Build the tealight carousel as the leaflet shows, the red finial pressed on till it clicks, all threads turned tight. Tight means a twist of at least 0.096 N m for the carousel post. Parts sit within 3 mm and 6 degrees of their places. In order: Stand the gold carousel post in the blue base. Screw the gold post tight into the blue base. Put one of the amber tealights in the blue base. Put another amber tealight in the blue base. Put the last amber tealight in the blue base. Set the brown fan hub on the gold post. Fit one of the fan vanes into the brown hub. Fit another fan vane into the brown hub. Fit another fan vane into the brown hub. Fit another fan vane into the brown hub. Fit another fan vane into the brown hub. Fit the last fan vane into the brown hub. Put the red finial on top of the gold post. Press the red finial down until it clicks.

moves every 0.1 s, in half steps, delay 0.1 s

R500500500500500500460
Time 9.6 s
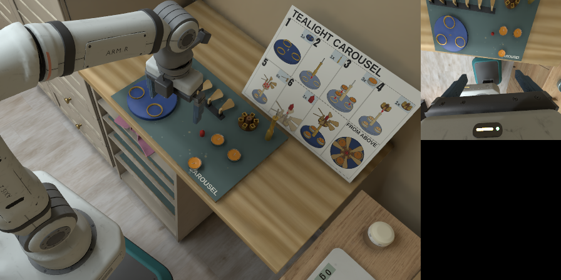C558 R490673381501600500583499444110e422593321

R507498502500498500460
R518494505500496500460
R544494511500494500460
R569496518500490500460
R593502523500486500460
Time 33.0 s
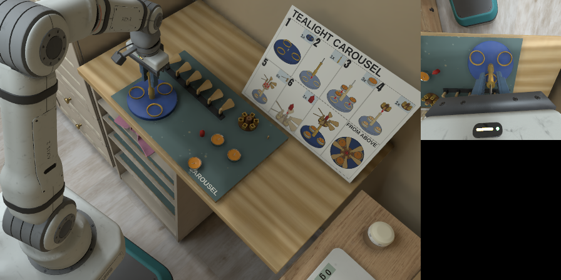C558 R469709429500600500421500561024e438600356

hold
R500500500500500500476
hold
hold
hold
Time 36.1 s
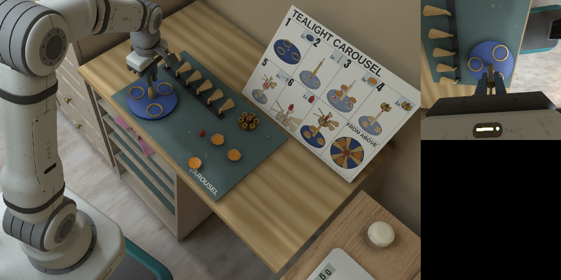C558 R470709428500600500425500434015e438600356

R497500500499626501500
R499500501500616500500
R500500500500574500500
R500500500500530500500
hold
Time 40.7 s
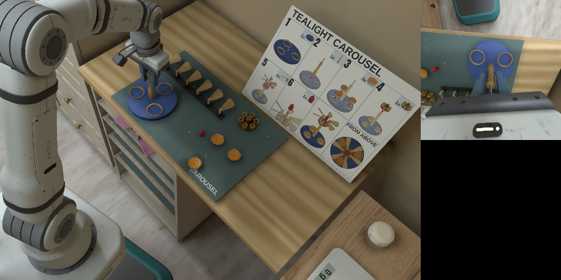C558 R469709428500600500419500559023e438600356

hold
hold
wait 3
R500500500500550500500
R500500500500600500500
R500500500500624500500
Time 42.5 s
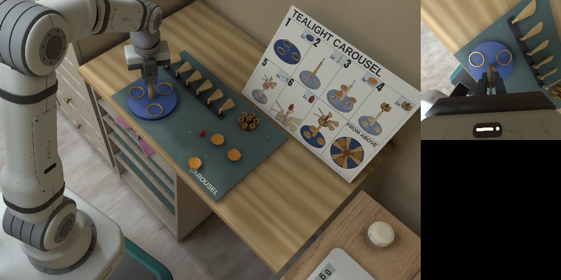C558 R469709429500600500600500504015e438600356

R499500499499624501500
R499500499499626501500
R499500499500626500500
R499500499500624500500
R499500499500624500500
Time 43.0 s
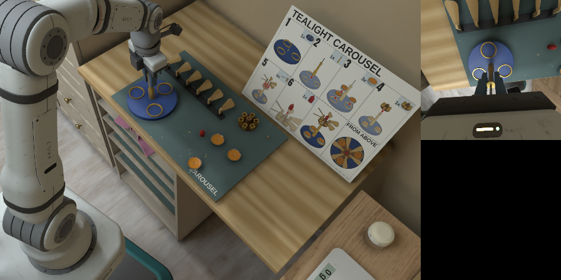C558 R470709429500600500556500417015e438600356

R499500499500624500500
R499500499499624501500
R499500499499626501500
R497500500499626501500
R497500500497624500500
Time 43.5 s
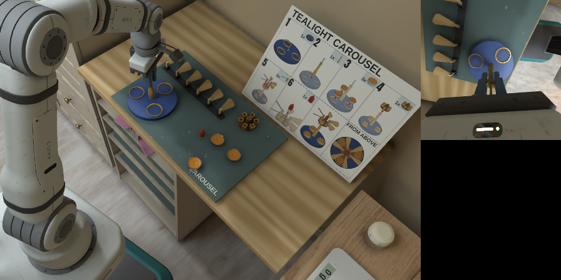C558 R470709429500600500450500413015e438600356

R499500499497624500500
R499500501500624500500
R499500501500616500500
R500500500500576500500
hold
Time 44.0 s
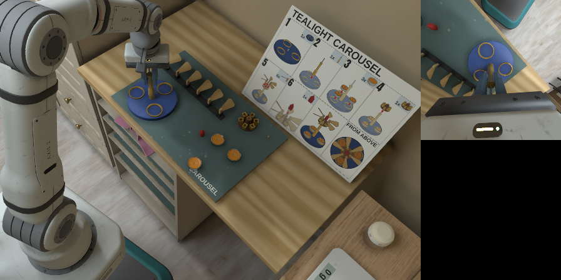C558 R469709428500600500400500505015e438600356

hold
R500500500500500500500
R500500500500500500510
R500500500500500500509
hold
hold
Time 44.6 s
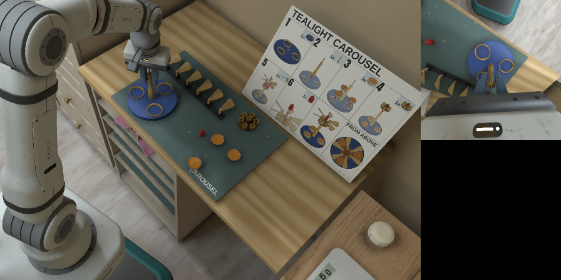C558 R469709428500600500402500518024e438600356

R500500500500492500500
R500500500500456500500
R500500500500416500500
R500498500500396500500
R500498500500392500500
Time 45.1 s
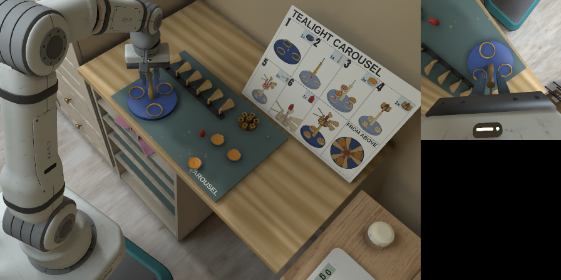C558 R469710428500600500402500478024e438600356

R500500500500390500500
R499500499500390500500
R499500499501390501500
R500500500501390501500
R500500500500390500500
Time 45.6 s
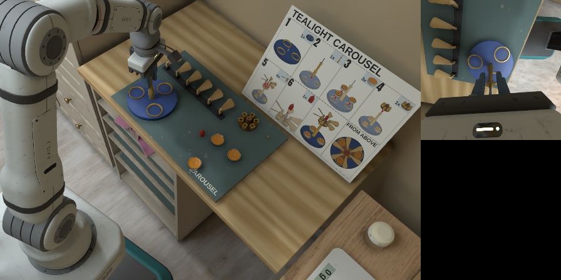C558 R469709428500600500464500407024e438600356

R500500500500390500500
R500498500500390500500
R500498500500390500500
R500500500500390500500
R500500500501398501500
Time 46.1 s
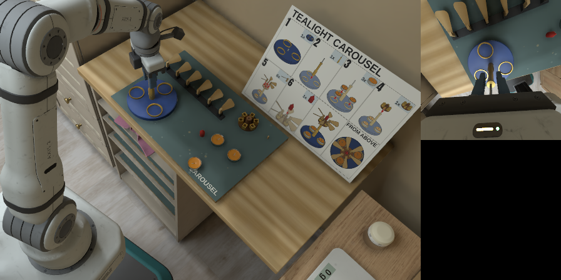C558 R469709429500600500559500419024e438600356

R500500500501434501500
hold
hold
hold
R500500500500500500476
hold
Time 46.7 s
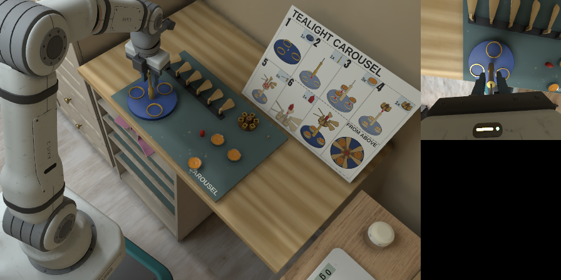C558 R469709429500600500585500447024e439600356

hold
hold
hold
hold
R500500500500540500500
R500500500499578499500
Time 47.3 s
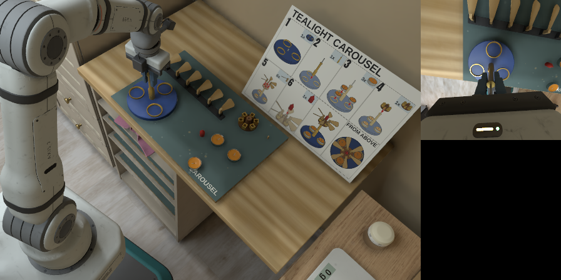C558 R469709429500600500584500445015e439600356

R500500500499596499500
R500500500500598500500
R500500500500598500500
R500500500500598500500
R500500500500598500500
